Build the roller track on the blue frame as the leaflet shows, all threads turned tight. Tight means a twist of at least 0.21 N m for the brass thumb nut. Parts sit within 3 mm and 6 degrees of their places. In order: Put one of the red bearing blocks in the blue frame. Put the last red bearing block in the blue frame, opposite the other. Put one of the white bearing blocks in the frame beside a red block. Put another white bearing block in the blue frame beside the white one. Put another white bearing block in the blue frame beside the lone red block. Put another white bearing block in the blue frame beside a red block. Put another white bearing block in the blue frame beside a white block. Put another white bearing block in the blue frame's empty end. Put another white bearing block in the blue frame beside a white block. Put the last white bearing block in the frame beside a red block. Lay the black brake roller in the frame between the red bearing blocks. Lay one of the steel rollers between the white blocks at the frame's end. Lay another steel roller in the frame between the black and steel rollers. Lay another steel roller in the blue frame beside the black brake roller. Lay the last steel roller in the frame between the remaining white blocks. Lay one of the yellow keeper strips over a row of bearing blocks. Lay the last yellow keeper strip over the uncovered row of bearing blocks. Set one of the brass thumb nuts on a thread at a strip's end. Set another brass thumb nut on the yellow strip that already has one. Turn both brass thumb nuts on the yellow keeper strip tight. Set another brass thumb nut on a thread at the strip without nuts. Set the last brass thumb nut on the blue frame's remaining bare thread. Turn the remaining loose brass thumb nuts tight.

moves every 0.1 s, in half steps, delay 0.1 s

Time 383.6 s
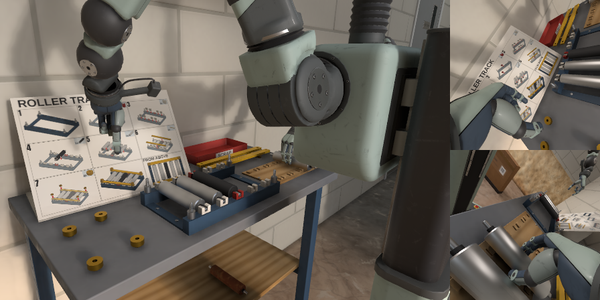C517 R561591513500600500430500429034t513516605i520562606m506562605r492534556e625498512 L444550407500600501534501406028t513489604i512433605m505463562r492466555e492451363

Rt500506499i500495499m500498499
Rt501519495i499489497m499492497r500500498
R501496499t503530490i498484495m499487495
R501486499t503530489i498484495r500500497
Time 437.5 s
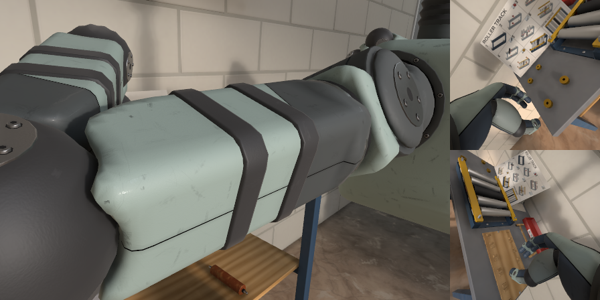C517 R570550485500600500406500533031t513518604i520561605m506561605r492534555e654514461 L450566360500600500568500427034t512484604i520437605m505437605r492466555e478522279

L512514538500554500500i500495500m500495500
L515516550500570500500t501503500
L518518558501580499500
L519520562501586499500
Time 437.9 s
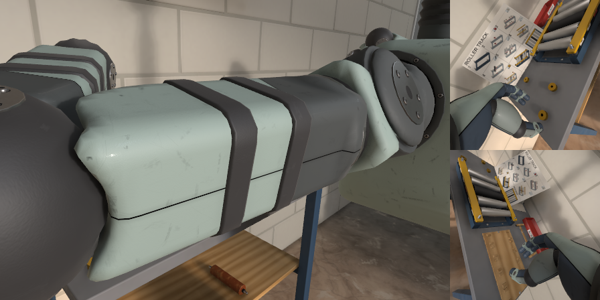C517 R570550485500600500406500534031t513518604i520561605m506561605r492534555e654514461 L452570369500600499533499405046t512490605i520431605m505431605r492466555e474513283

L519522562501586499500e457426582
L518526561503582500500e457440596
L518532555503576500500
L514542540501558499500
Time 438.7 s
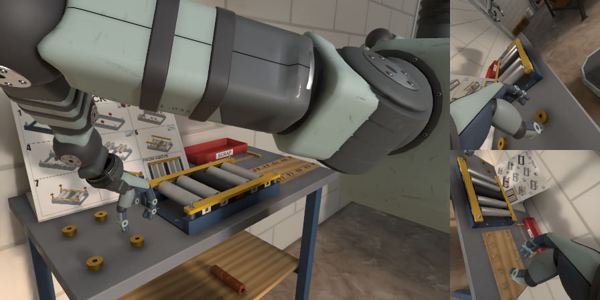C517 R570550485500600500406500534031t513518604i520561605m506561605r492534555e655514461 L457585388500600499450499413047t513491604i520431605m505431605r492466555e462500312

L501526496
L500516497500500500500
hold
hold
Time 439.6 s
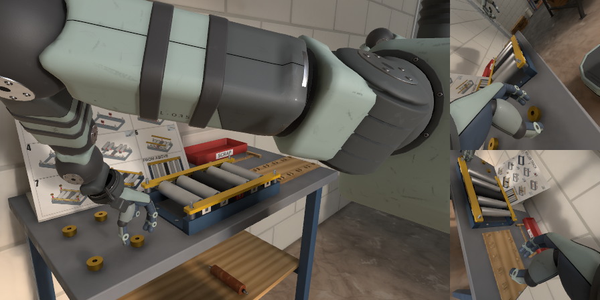C517 R570550485500600500406500534031t513518604i520561605m506561605r492534555e654514461 L457591388500600500450500413044t513489604i520433605m505432605r492466555e461502314

L499520501t500488500i500511500m500511500
L501512499t500498500i500502500m500501500
Lt501488497i499507498m500506498r500500499
Lt500502500i500503500m500502500r500500501
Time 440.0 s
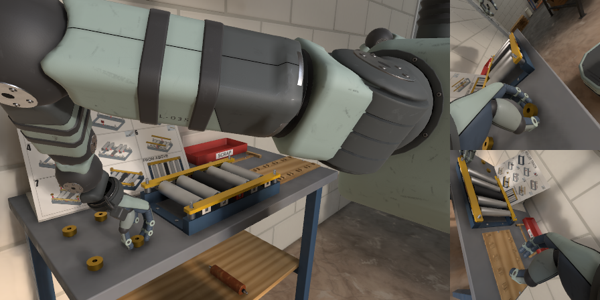C517 R570550485500600500406500534031t513518604i520561605m506561605r492534555e654514461 L456594388500600500450500413024t513479604i520442605m505441605r492466555e461504315

Li500504500m500504500
Lt500493498i500503499m500503499r500500499
Lt502478493i499508497m500507497r500500497
Lt503468487i498513495m499513494
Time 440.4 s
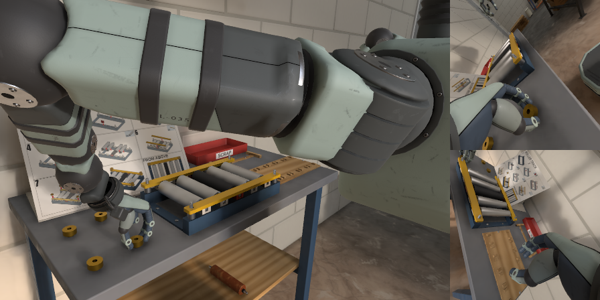C517 R570550485500600500406500534031t513518604i520561605m506561605r492534555e654514461 L456594388500600500450500413021t513478604i520445605m505444605r492466555e461504315

Lt503471488i498514495r500500498
L501488499t502472488i498516495m499516493r500500498
L501472499r500500498
L501446499r500500498
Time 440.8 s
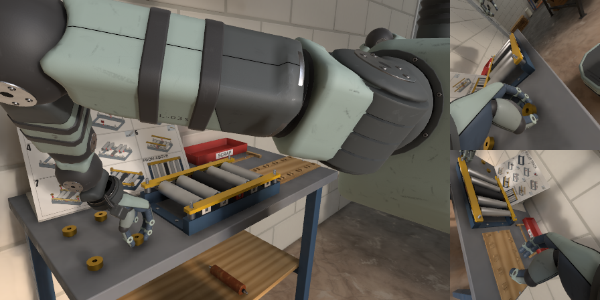C517 R570550485500600500406500534031t513518604i520561605m506561605r492534555e654514461 L456593388500600500450500413017t514475604i520446605m504444604r492466552e461504315

L503422500t502473489i497514495r500500498
L511406509t502475490i498512496m501513495r500500498e513468482
L525406520t501478491i498510496m501512495r500500498
L552428541t501480493i499509497m501511496r500499498
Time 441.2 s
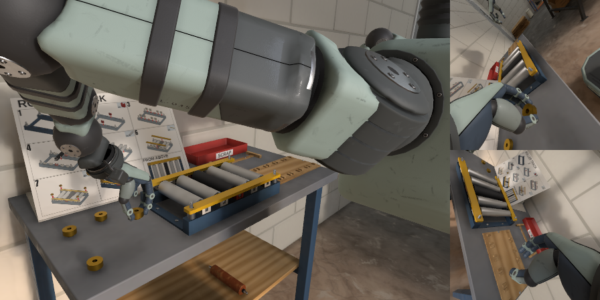C517 R570550485500600500406500533031t513518604i520561605m506561605r492534555e654514461 L458577390500600500450500413018t513476604i520446605m505444605r492466550e463498311

L576456560500502500500t501481494m500510496
L590482571500504500500t501482494i498508497
L596494577t501483495i498507498m499509497r500499499
L597498579500504500500
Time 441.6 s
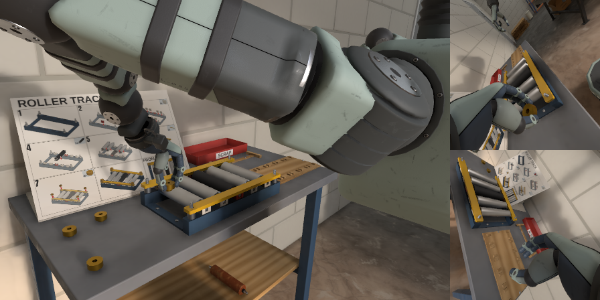C517 R570550485500600500406500534031t513518604i520561605m506561605r492534555e654514461 L476569405500600500449500414018t513476604i520446605m505444605r492465548e464490322

L598500577t501482494i499508498e502492591
L597500576501502499500t501481493i499509497m500510496r500499499
L596498577501502499500
L596498577501504499500t501480493i498510497m500511496
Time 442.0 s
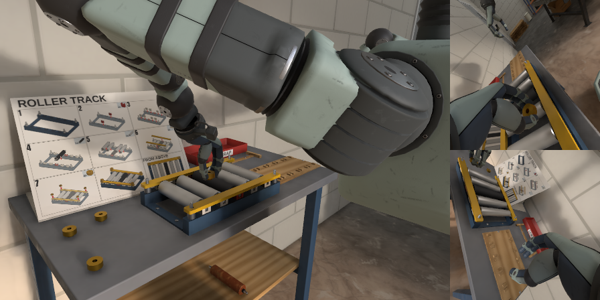C517 R570550485500600500406500534031t513518604i520561605m506561605r492534555e654514461 L494569420500600500447500415018t513476604i520446605m505444605r492464547e464489337

L597500579t501479492m500512495
L596500577500504500500e539504602
L594498576
L594498576503502500500
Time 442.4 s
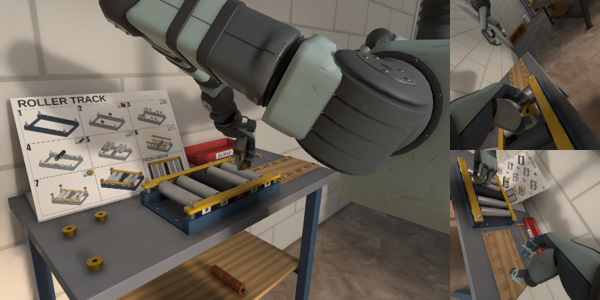C517 R570550485500600500406500534031t513518604i520561605m506561605r492534555e654514461 L517569439500600499445500417018t513476604i520446605m505444605r492464546e474488364

L593502574503502500500
L580512564
L563522550501502499500t500480493m500511495
L537526529503502500500
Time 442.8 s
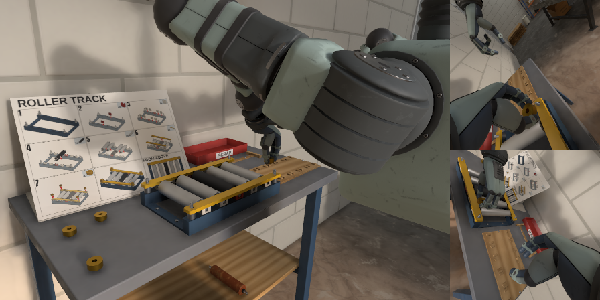C517 R570550485500600500406500534031t513518604i520561605m506561605r492534555e654514461 L533571452501600500444500417018t513476604i520446605m505444605r492464546e484489377

L514524509
L501514499t501481494i499509497m500511496
hold
hold
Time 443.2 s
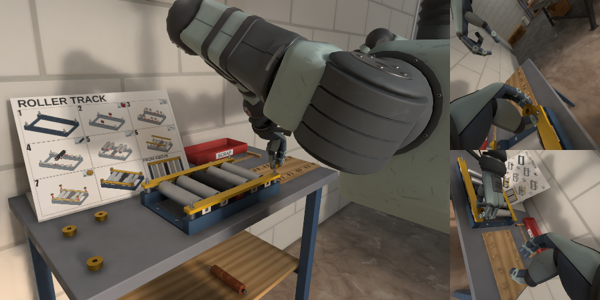C517 R570550485500600500406500533031t513518604i520561605m506561605r492534555e654514462 L536575455501600501443501418018t512476604i520446605m505444605r492464546e488493383

hold
Lt501482494m500510496
L500498497i499508498
Lt501483494
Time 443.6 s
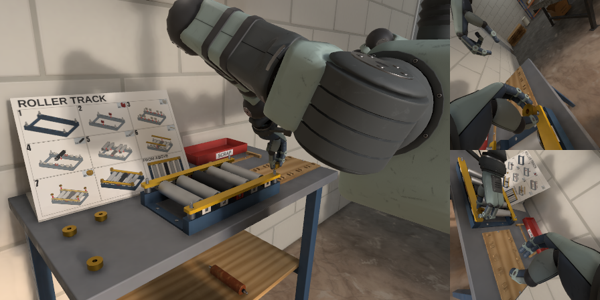C517 R570550485500600500406500534031t513518604i520561605m506561605r492534555e654514461 L536575455500600501443501418018t512476604i520446605m505444605r492464546e488493383

hold
hold
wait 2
L499498496
hold
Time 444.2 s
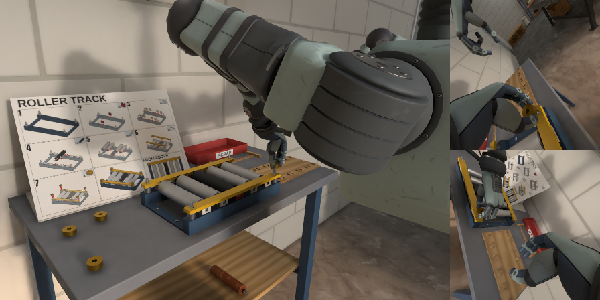C517 R570550485500600500406500534031t513518604i520561605m506561605r492534555e654514461 L536575455500600501443501418018t512476604i520446605m505444605r492464546e488493383

Lt501482494i498508497
hold
hold
L500502500t502481493e499512504
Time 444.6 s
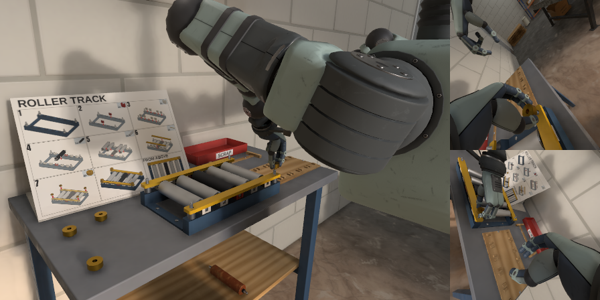C517 R570550485500600500406500534031t513518604i520561605m506561605r492534555e654514461 L536575455500600501443501418018t512476604i520446605m505444605r492464546e488493382

L501508501t502479493i499509497m500511496
L501510501t502479492m500511495
L501510499i498510497m500512495
hold
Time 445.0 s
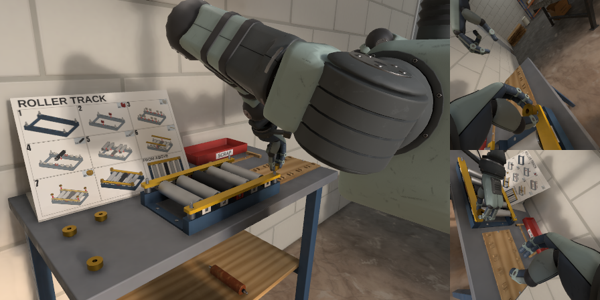C517 R570550485500600500406500534031t513518604i520561605m506561605r492534555e654514461 L536577456501600501443501418018t513476604i520446605m505444605r492464546e487495383

hold
hold
L500492497
L500488497
